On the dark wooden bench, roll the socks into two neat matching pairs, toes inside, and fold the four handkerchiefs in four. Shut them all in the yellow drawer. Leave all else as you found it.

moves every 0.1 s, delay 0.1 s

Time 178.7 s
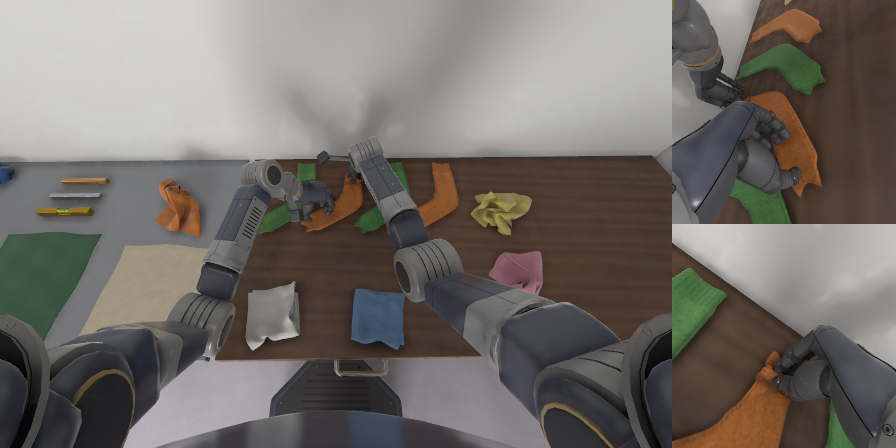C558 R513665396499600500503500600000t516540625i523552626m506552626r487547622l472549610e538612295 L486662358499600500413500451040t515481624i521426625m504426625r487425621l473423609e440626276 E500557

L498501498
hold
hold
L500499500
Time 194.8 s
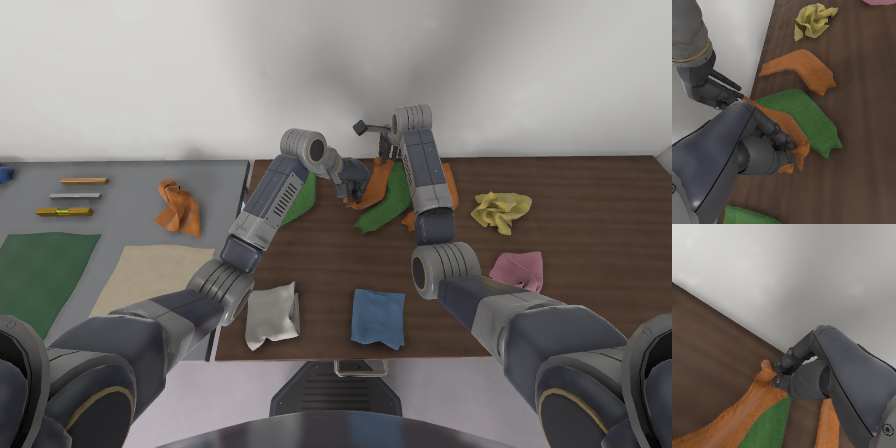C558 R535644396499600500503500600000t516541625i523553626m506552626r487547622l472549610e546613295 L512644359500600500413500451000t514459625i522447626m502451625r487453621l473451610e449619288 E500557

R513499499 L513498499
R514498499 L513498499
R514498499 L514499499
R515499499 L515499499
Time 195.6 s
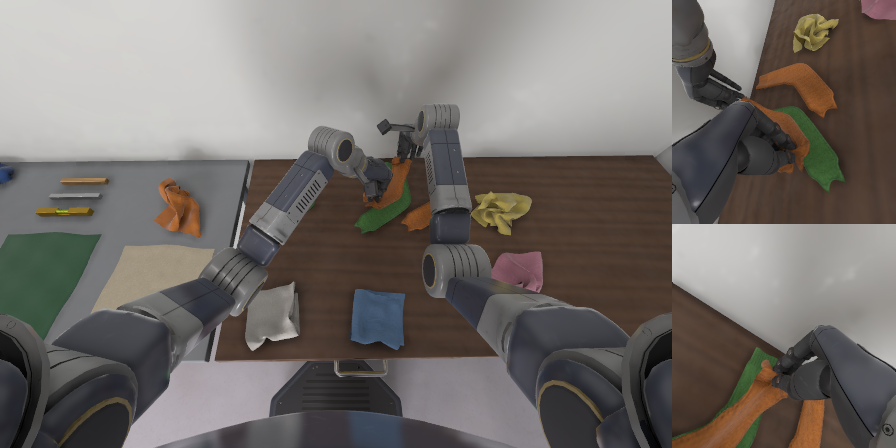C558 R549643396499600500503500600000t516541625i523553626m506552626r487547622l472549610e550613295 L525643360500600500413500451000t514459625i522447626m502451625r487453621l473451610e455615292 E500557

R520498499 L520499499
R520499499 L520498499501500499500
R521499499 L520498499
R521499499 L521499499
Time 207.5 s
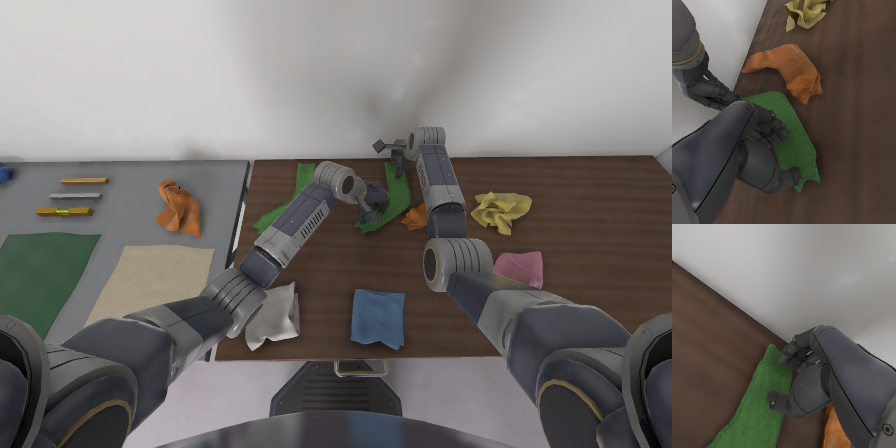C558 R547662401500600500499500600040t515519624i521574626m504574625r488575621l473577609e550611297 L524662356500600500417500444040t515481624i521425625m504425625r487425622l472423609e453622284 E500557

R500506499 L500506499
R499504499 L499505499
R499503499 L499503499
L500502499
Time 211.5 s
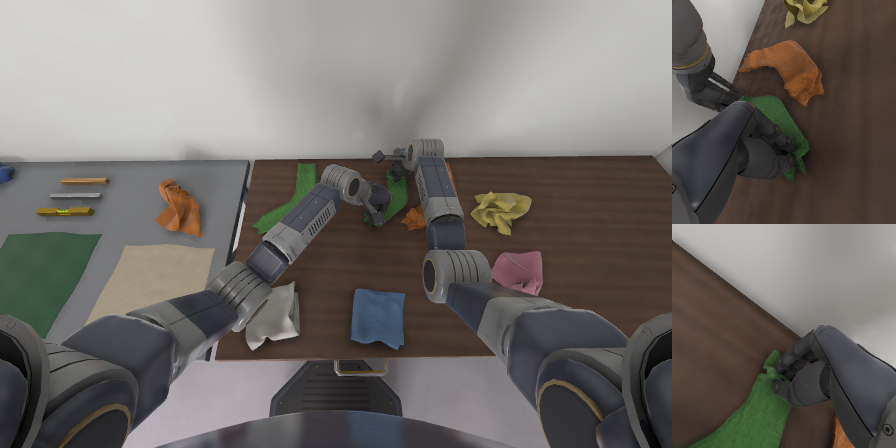C558 R547665398500600501499499600001t515537625i521553626m504551626r488550622l472552609e550615293 L527665360500600500417500444000t515464626i521449626m504450626r487451622l472450610e456619287 E500557

Rt500507499i500494498 L500502499t504465484i498518492m501507495
Rt501511496i499492497m500496498 Lt506456475i497524487m501511493
R500505496t503527489i498484493m501492495 L500502499i496524488
Rt505539479i497477489m501488493 Lt506458476
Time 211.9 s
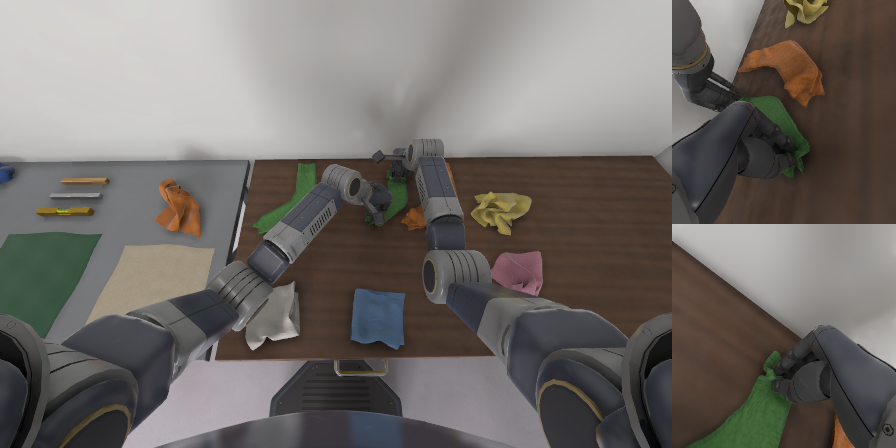C558 R547665398500600501499499600000t515537625i521551626m504549626r488547622l473549609e550615293 L528665359500600500417500444000t515461625i521449626m503451624r487453622l473451610e456619287 E500557

Rt506542477i497475488m501487493 Li497525487
Lt506458476m503509495
Li496526487
Ri497476487
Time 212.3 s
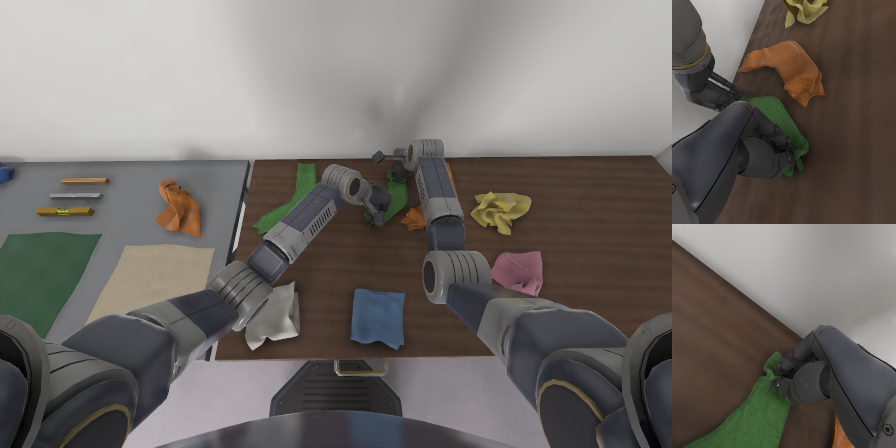C558 R547665397500600501499499600000t515538625i521550626m505549626r488547622l473549609e550615293 L528665360500600500417500444000t515460625i522448626m504451625r487453622l473451610e456619287 E500557

hold
hold
R500501497 L500499499
R500498498 L500495499
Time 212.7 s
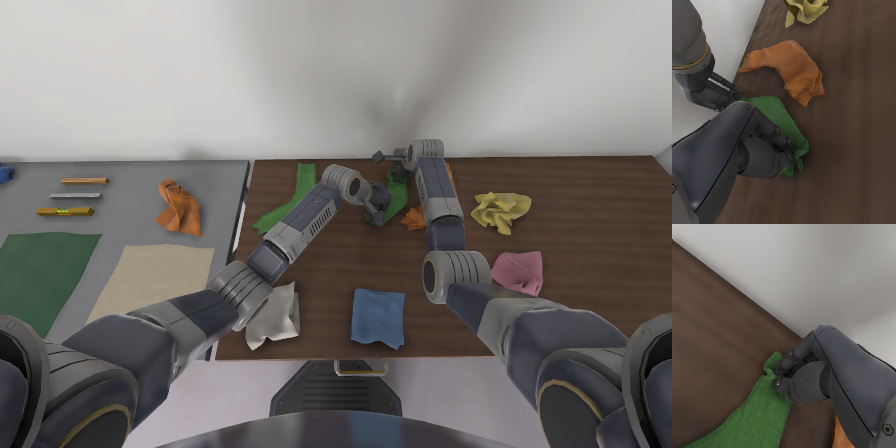C558 R547665397500600501499499600000t515539625i522551626m505549626r488547622l473549609e550615293 L528665360500600500417500444000t516460625i522449626m505451625r487453622l473451610e456619287 E500557

R500494498 L500492499
R500489498 L499489498
R500486498 L499487498
R499485499 L500486498
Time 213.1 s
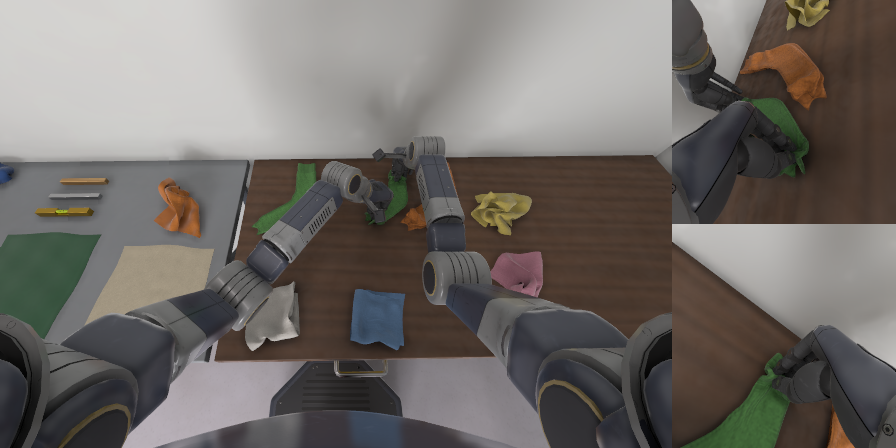C558 R547662396500600500499500600000t515539625i522551626m505550626r488547622l473549609e550615292 L527662359500600500417500444000t516460625i522449626m505451625r487453622l473451610e456619286 E500557

R499485499 L500484499
R499484499 L499484500
R500484499 L499484500
R499484499 L499484499
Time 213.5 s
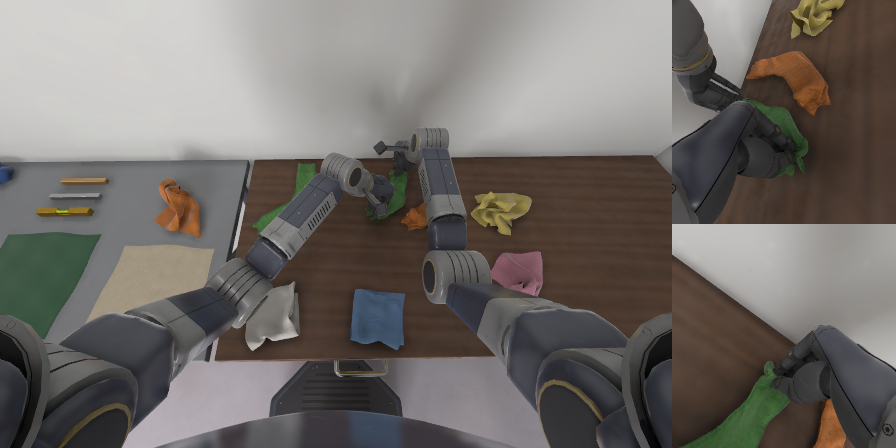C558 R547656396500600500499500600000t515539625i522551626m505550626r488547622l473549609e550615293 L527656359500600500417500444000t516460625i522449626m505451625r487453622l473451610e456618288 E500557

R498485499 L498485499
R496486499 L496487499
R490488499 L490489499
R485490499 L485490499
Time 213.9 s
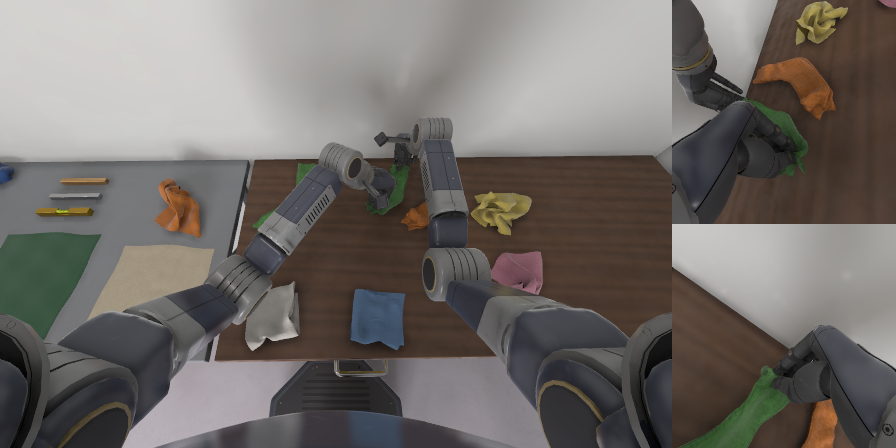C558 R545650397500600500499500600000t515539625i522551626m505550626r488547622l473549609e549614294 L526649359500600500417500444000t516460625i522449626m505451625r487453622l473451610e455618289 E500557

R482491499 L482492498
R481492499 L481493498
R482494498 L483494499
R485495499 L485495499
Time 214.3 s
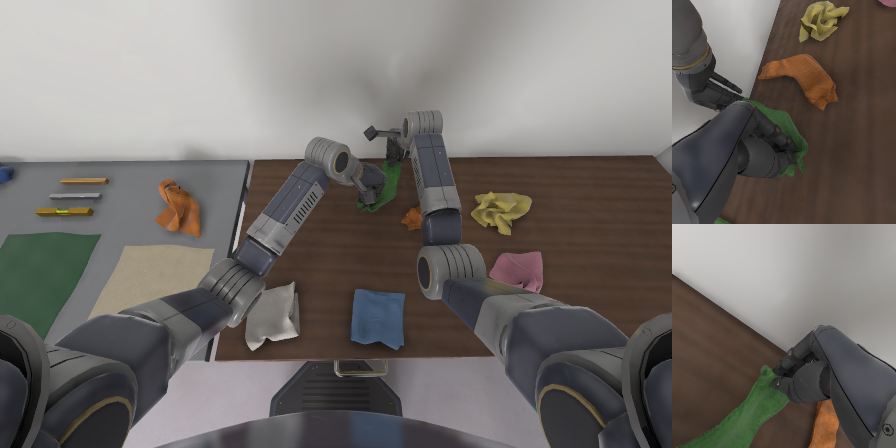C558 R538647396500600500499500600000t515539625i522551626m505550626r488547622l473549609e546613295 L519646359500600500417500444000t516460625i522449626m505451625r487453622l473451610e451619287 E500557

R487496499 L486497498
R488497499 L488498499
L493498499
R498499499
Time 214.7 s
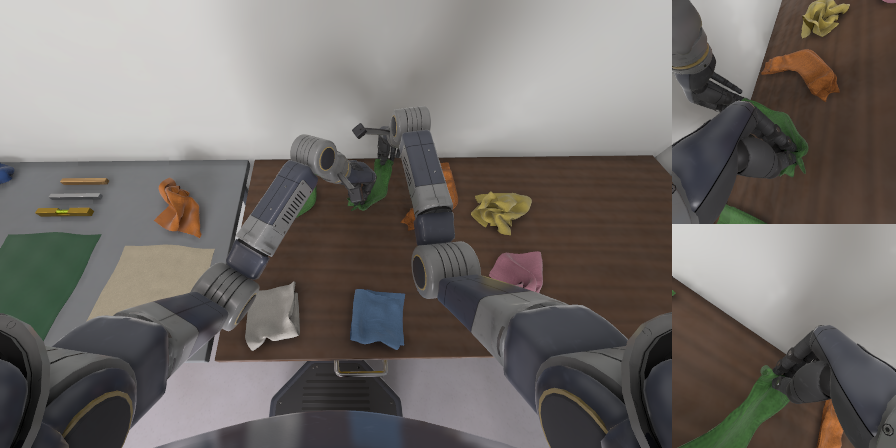C558 R532645397500600500499500600000t515539625i522551626m505550626r488547622l473549609e545612295 L513645359500600500417500444000t516460625i522449626m505451625r487453622l473451610e450620286 E500557

hold
hold
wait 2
R500500499
hold
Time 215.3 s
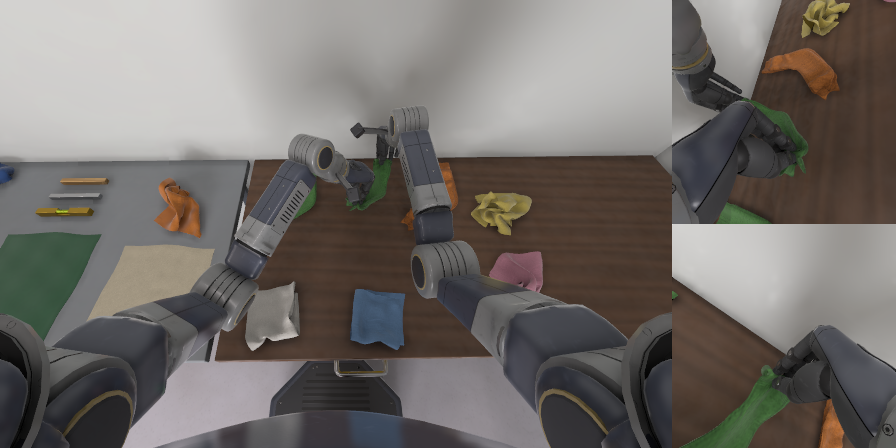C558 R532645397500600500499500600000t515539625i522551626m505550626r488547622l473549609e545612295 L513645359500600500417500444000t516460625i522449626m505451625r487453622l473451610e450620286 E500557

hold
hold
B500505500
B500517500
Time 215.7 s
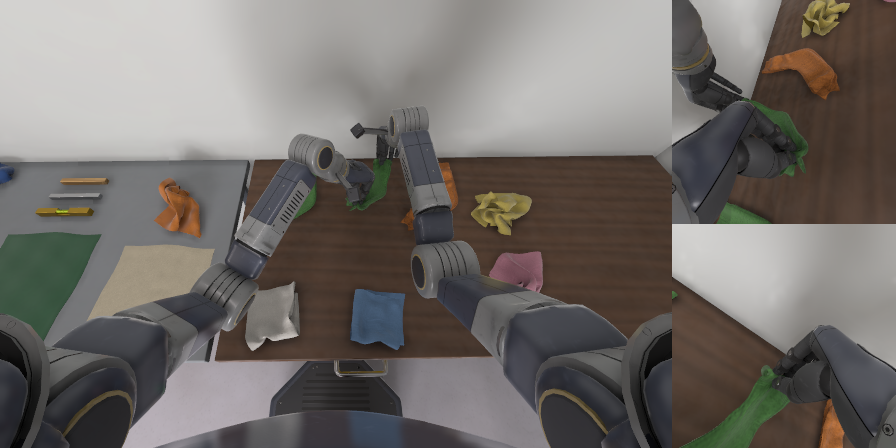C558 R532646397500600500499500600000t515539625i522551626m505550626r488547622l473549609e544612295 L513645359500600500417500444000t516460625i522449626m505451625r487453622l473451610e449620286 E500557

B500532500
B500541500
B500539500
B500527500
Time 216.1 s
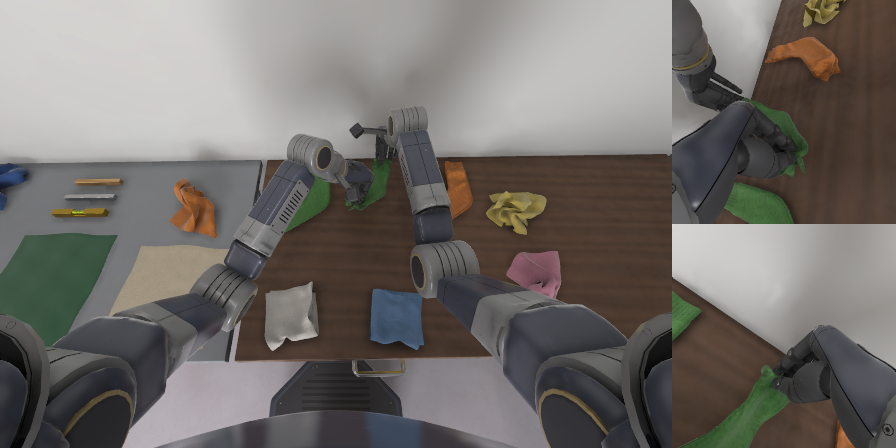C558 R530644396500600500499500600000t515539625i522551626m505550626r488547622l473549609e544611295 L511643358500600500418500443000t516460625i522449626m505451625r487453622l473451610e449619285 E500557

hold
R510501498
hold
hold
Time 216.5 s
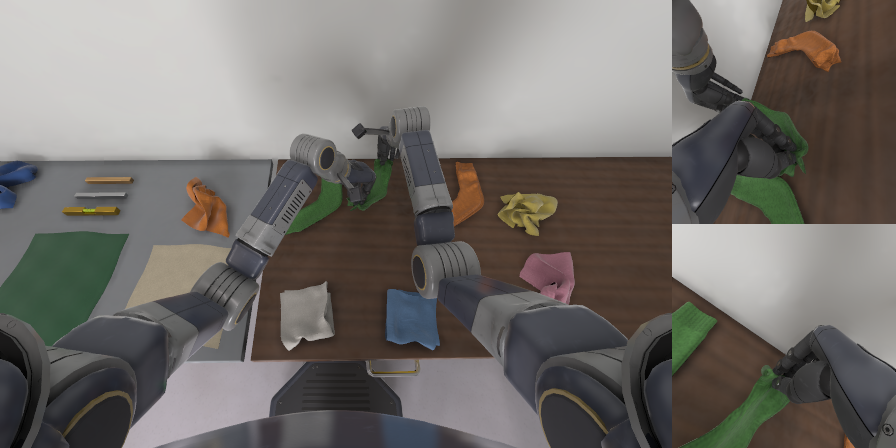C558 R537644396500600500500500600000t515539625i522551626m505550626r488547622l473549609e547610295 L517643359499600500417500444000t516460625i522449626m505451625r487453622l473451610e452618287 E500557

hold
hold
hold
hold
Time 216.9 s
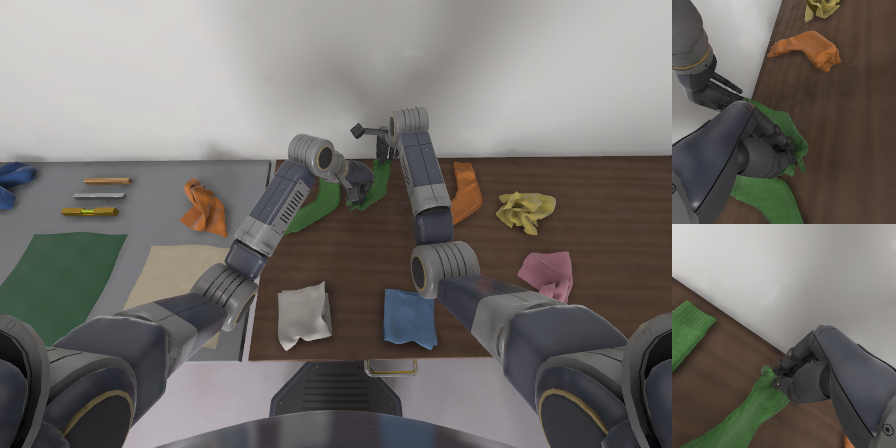C558 R534645396500600500500500600000t515539625i522551626m505550626r488547622l473549609e546612295 L514644359500600500417500445000t516460625i522449626m505451625r487453622l473451610e451620287 E500557

hold
hold
hold
hold
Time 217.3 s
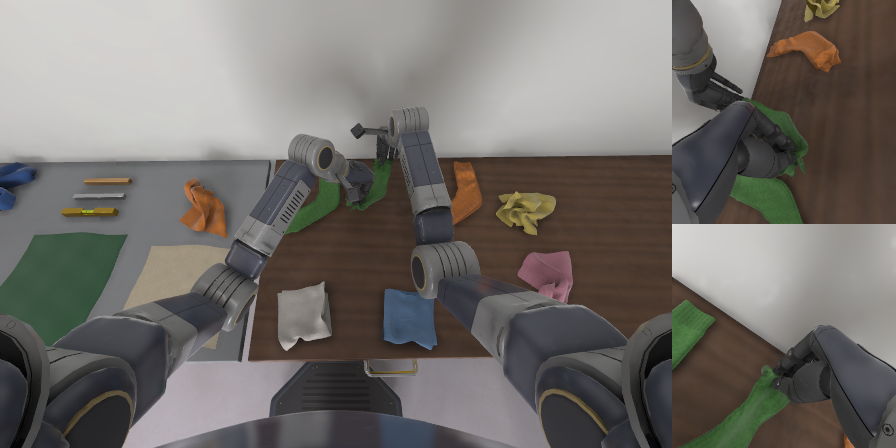C558 R535645396500600500501500600000t515539625i522551626m505550626r488547622l473549609e545612295 L515644359500600500417500445000t516460625i522449626m505451625r487453622l473451610e450620287 E500557

R493499499 L494499499
R488499499 L489499499
R486499499 L486499499
R486499498 L486500498
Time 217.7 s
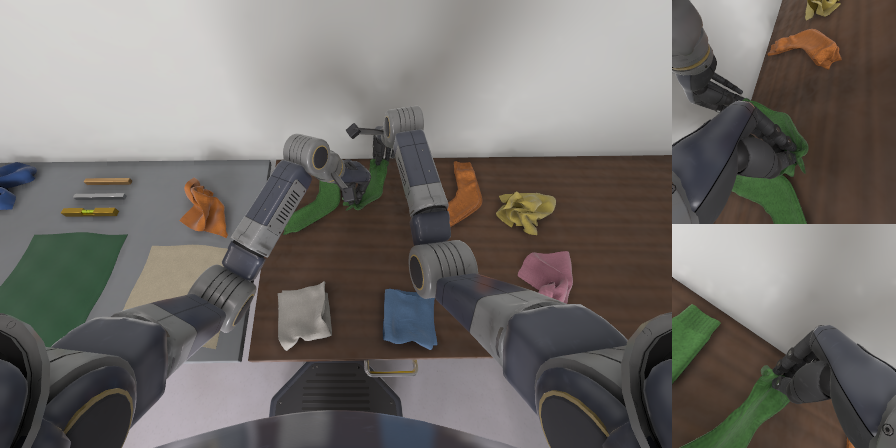C558 R531645396500600500501500600000t515539625i522551626m505550626r488547622l473549609e544611295 L511644359500600500417500445000t516460625i522449626m505451625r487453622l473451610e449620286 E500557

R486499498 L485500498
R485499499 L485499499
R484498499 L484499499
R483498499 L483500499
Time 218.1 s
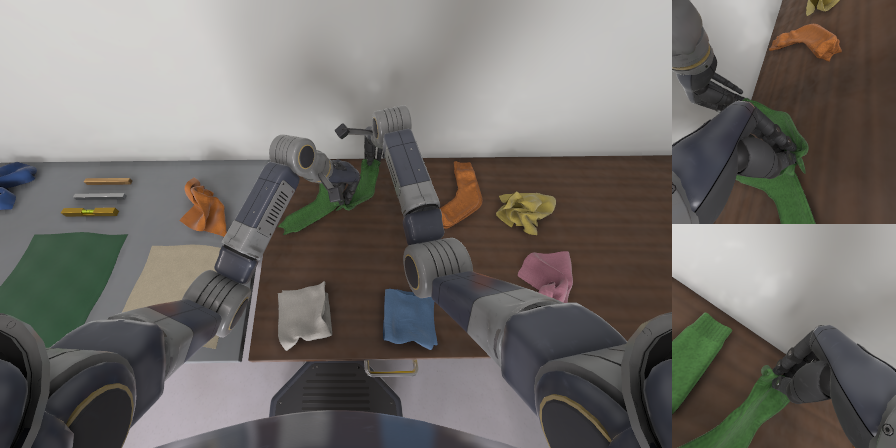C558 R524645396500600500501500600000t515539625i522551626m505550626r488547622l473549609e542610295 L504644359500600500417500445000t516460625i522449626m505451625r487453622l473451610e446622284 E500557

R482499499 L482500499
R481499499 L481500498
R480499498501500500500 L481500498
R481499498 L481500498
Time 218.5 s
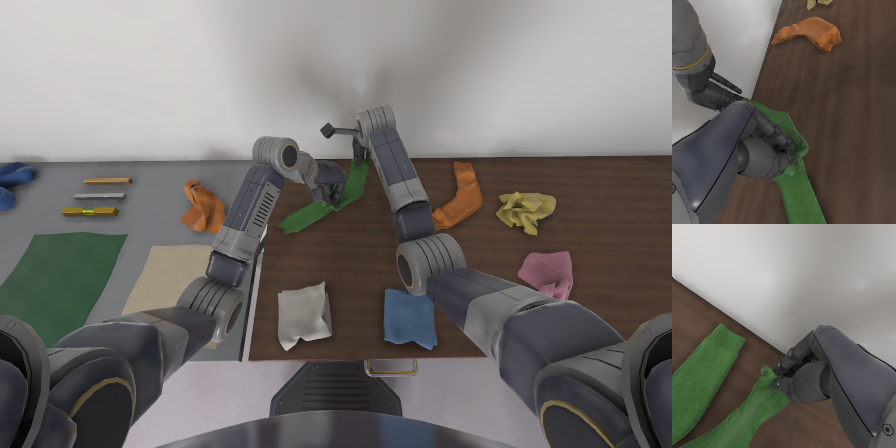C558 R516645396500600500501500600000t515539625i522551626m505550626r488547622l473549609e538609296 L496644359500600500417500445000t516460625i522449626m505451625r487453622l473451610e444623282 E500557

R481499498 L481500499
R482499499 L483500499
R484500499 L484500498
R486500498 L486501498
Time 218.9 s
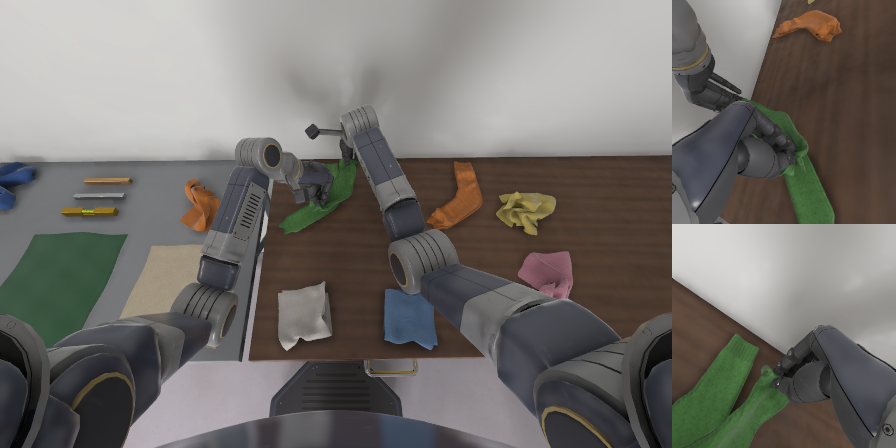C558 R508645397500600501501499600000t515539625i522551626m505550626r488547622l473549609e535607297 L488645359500600500417500445000t516460625i522449626m505451625r487453622l473451610e442624280 E500557

R488504496 L488505497
R489509495 L489509495
R491514494 L490513493
R492516493 L492516493
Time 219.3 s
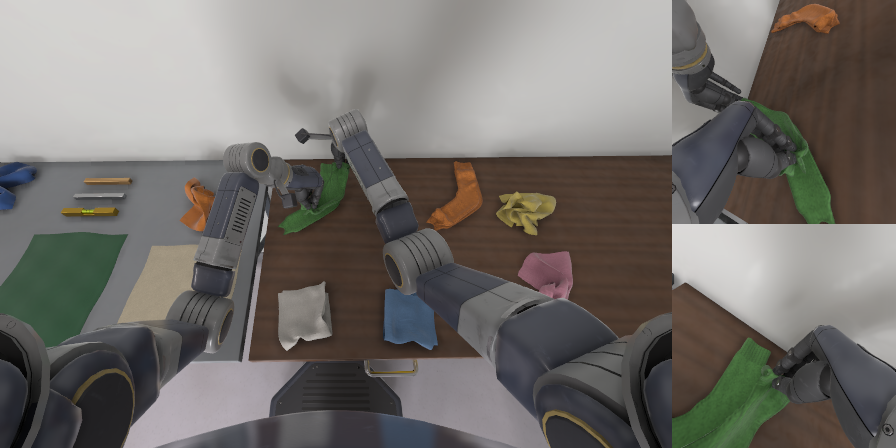C558 R503649395500600501501499600000t515539625i522551626m505550626r488547622l473549609e533607296 L483649357500600500417500445000t516460625i522449626m505451625r487453622l473451610e440626277 E500557

R493515494 L493516495
R494513496 L493514497
R495511498 L494511498
R496509499 L495509498
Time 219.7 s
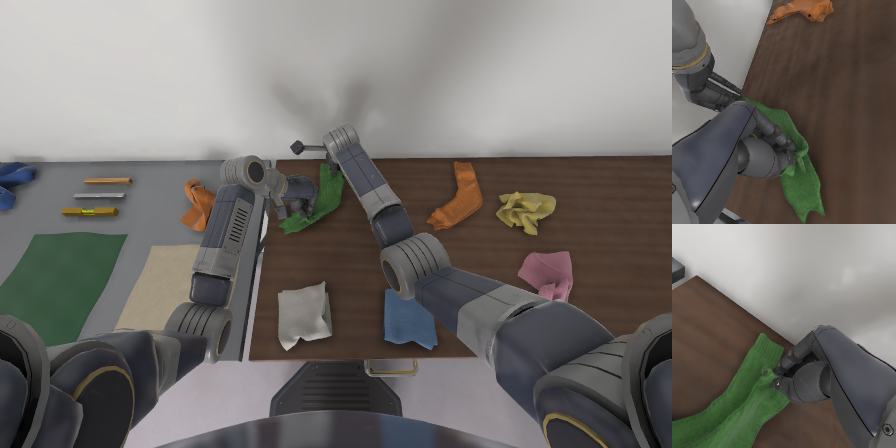C558 R500655394500600501501499600000t515539625i522551626m505550626r488547622l473549609e532608295 L480655356500600500417500445000t516460625i522449626m505451625r487453622l473451610e440627273 E500557

R496508500 L495508499
R496507500 L495507500m500511494
R496506500 L495506500
R496505501 L496506500
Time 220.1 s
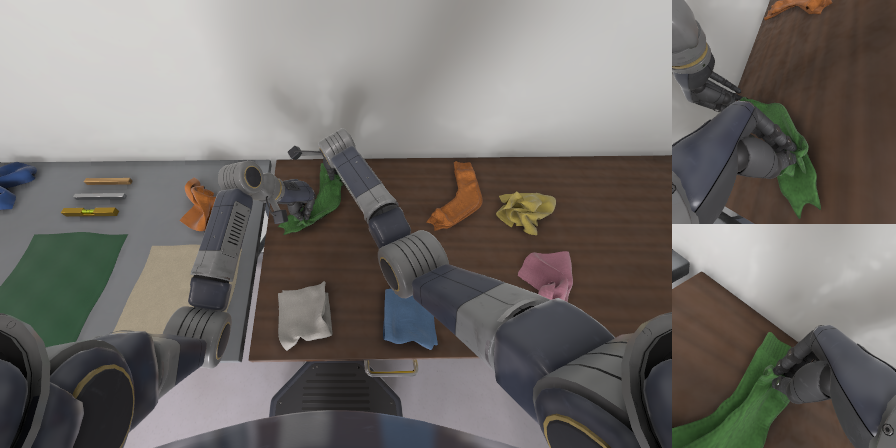C558 R498659394500600501501499600000t515539625i522551626m505550626r488547622l473549609e531607296 L478659357500600500417500445000t516460625i522448626m506451625r487453622l473451610e440628272 E500557

R497505501 L497505500
R498504501 L497505500
R499503501 L497504500
R499502502 L498503500
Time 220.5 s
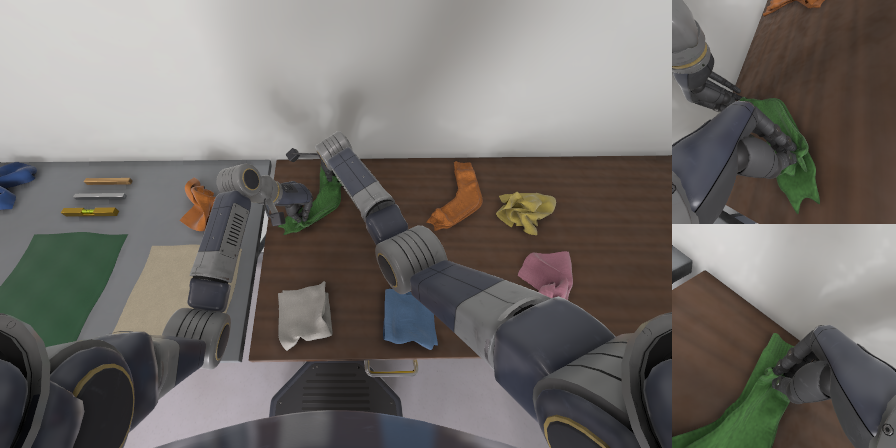C558 R496661395500600501501499600000t515539625i522551626m505550626r488547622l473549609e530605297 L476661357500600500417500445000t516460625i522448626m507451625r487453622l473451610e440628272 E500557

R499502502 L499502501
R500502501 L499502501
R500502501 L499502500
R500501502 L499501500
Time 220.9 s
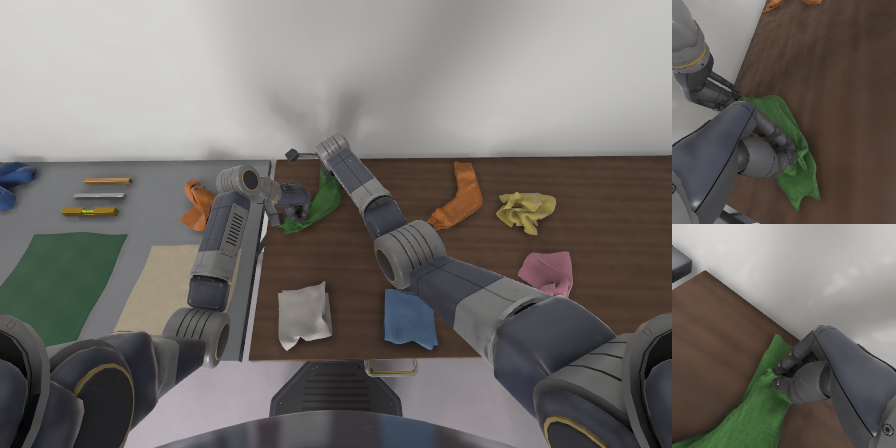C558 R496663397500600501501499600000t515539625i522551626m505550626r488547622l473549609e530603299 L476662358500600500417500445000t516460625i522448626m507451625r487453622l473451610e439628272 E500557

R500500502 L499501501
R501501501 L499501501
hold
hold
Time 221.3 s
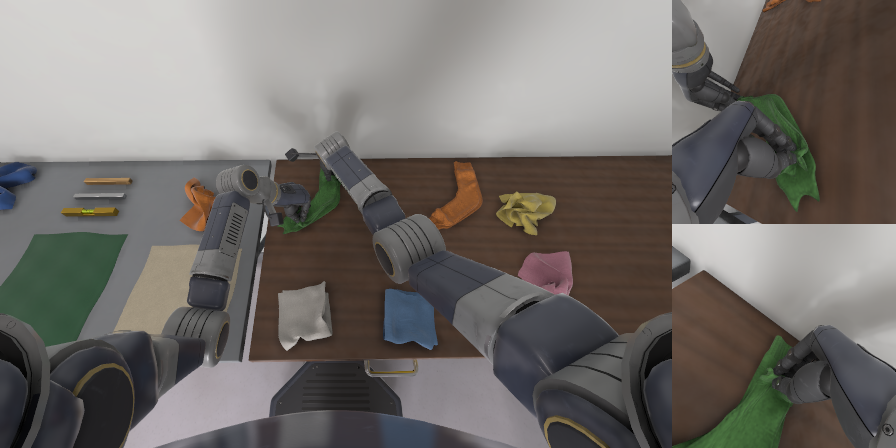C558 R496663398500600501501499600000t515539625i522551626m505550626r488547622l473549609e529601300 L475663358500600500417500445000t516460625i522448626m507451625r487453622l473451610e439627272 E500557

hold
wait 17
R500500500 L499500498
R500501501t504533483i497481491m500492494r499504501l498504501 L498501498t503466482i497519491m498507495r500496500l498496500
R501501501t501509494i500504500m499508498r499515501l498511501 L498501498t500491495i499500498m498492499r499485501l497488501
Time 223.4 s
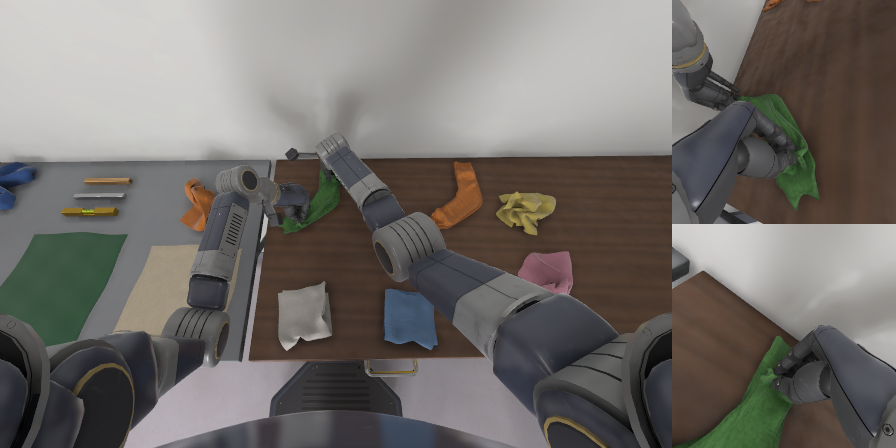C558 R496663398500600501501499600000t515539625i522551626m504550626r488548622l472550610e529600301 L475663358500600500417500445000t516460625i522448626m506450625r487452622l472450610e439628272 E500557

R501501501t500485499i499522501m500522499r499525501l499523501 L498501497t499516500i499482500m499476502r500478501l499475501
R501500502t500477500i500524499r500524499l501524499 L498500497t499524500i499478499m499480501r500479500l501480500
R501500501t500473501i499520498m501516500r501514499 L498500497t499526501i499478499m499484500r501488499l502487499
R501499501t500482500i499508499m500509500r501506499l501508499 Lt500512500i500490499m499492499r500491499l502492499
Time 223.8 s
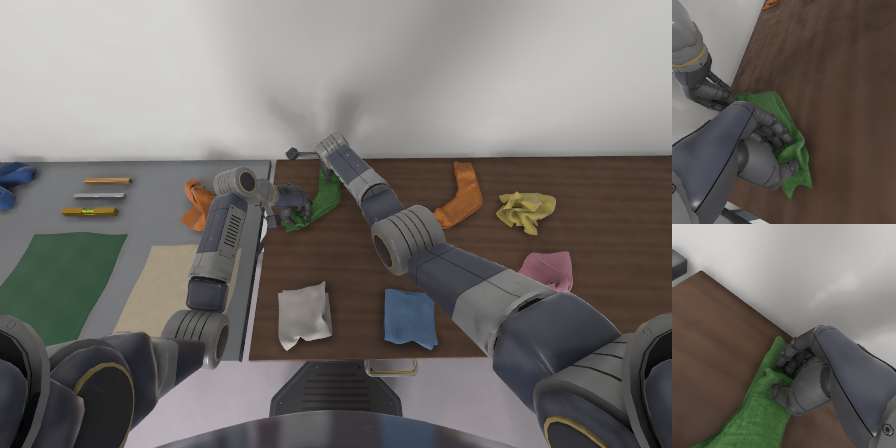C558 R496664400500600501501499600038t515520624i522574625m504571625r487575622l472576610e528597302 L473664357500600500417500445038t515480624i521426626m504428626r487428622l472427610e439628271 E500557

R501498501t500495500 L499499497t500503500
R501499500t500502501 L498499497i500501500m500498500r500497500l500497499
R501499501 L498499497
R500498501 L498499498
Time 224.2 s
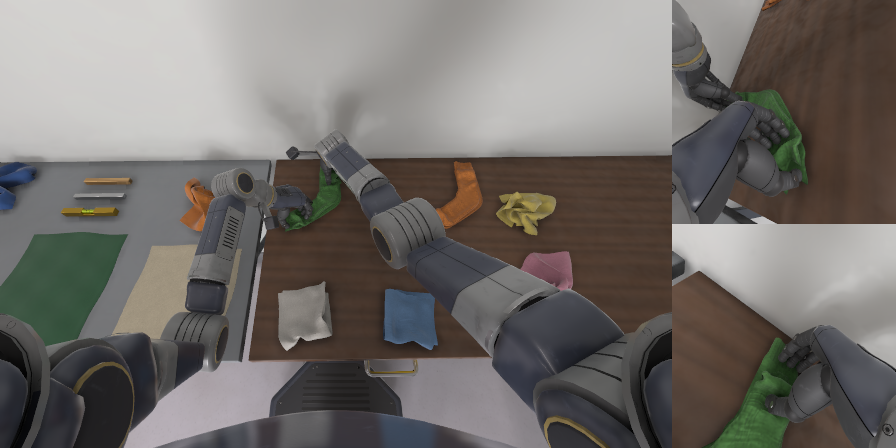C558 R496664401500600501501499600046t515516624i521577625m504576625r488577622l472579610e527594304 L473664356500600500417500445044t515483624i521424625m504424625r487423622l472422609e439628270 E500557

R501498500 L498500498
L498500498
R502498499 L498499498
L498499497
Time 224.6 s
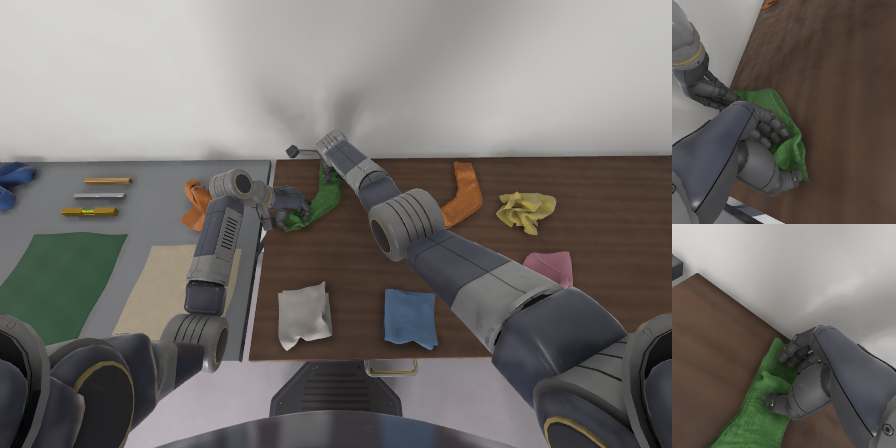C558 R496664402500600501501499600045t515517625i521577625m504576625r488577622l472579610e527591305 L472664356500600500417500445044t515483624i521424625m504424625r487423622l472421609e439628270 E500557

L498499497
hold
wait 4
L502499499
hold
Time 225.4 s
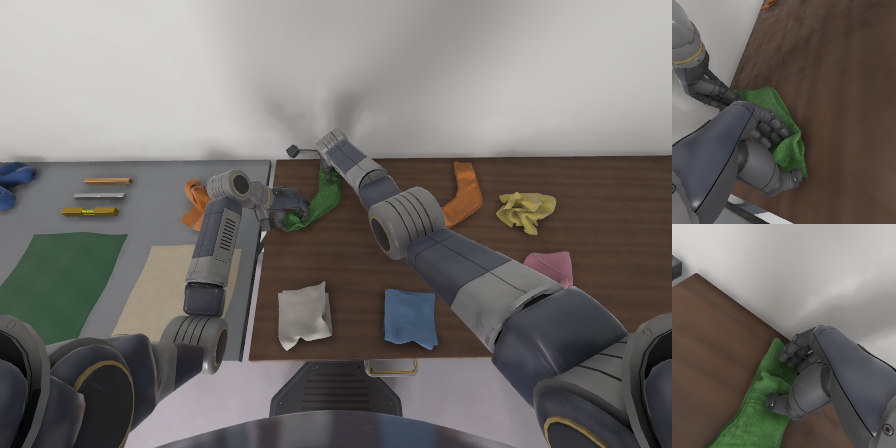C558 R496664402500600501501499600045t515517625i521577625m504576625r488577622l472579610e527591305 L471664355500600500417500445044t515483624i521424625m504424625r487423622l472421609e439629269 E500557

hold
hold
R501496498
R501493498
R502491497
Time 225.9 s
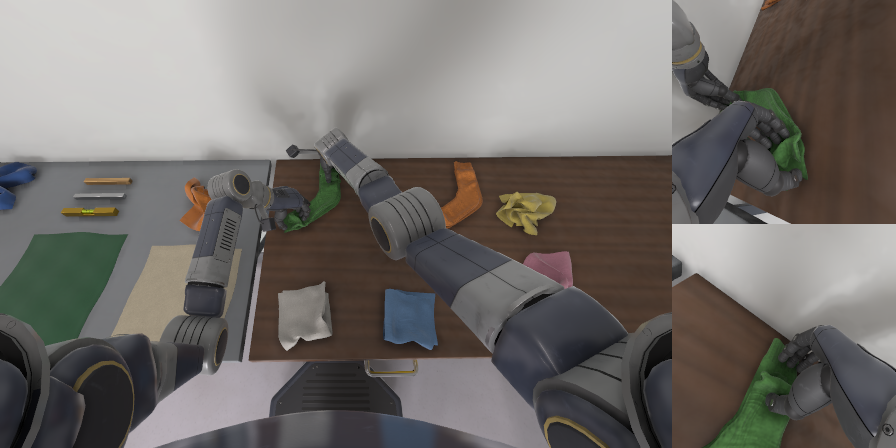C558 R496663402500600501501499600045t515517625i521577625m504576625r488577622l472579610e527592305 L471664356500600500417500445044t515483624i521424625m504424625r487423622l472421609e439629269 E500557

R502491497
R501491498
R501490498501499500500
R501489498 L500500499
